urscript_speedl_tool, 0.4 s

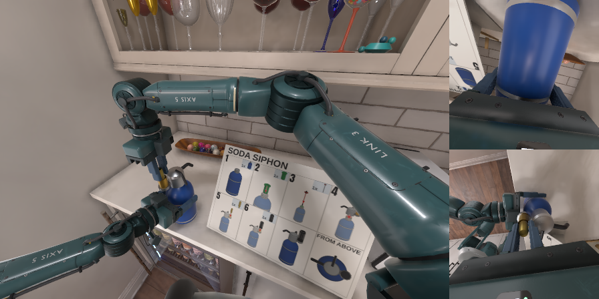R -178 288 308, 0 100 -1, 30 1 95, 19. L -145 421 351, 52 21 83, -85 0 53, 90. Base. Camera 528, 0 56 83, 100 0 0

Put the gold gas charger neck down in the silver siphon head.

speedl(in_tool([0.000, 0.000, -0.011, 0.00, 0.00, 0.00]), a=5) # right
rq_move(182) # right
speedl(in_tool([0.000, 0.000, 0.000, 0.00, 0.00, 0.00]), a=5) # left
rq_move(81) # left
set_base([0.000, 0.000, 0.000])
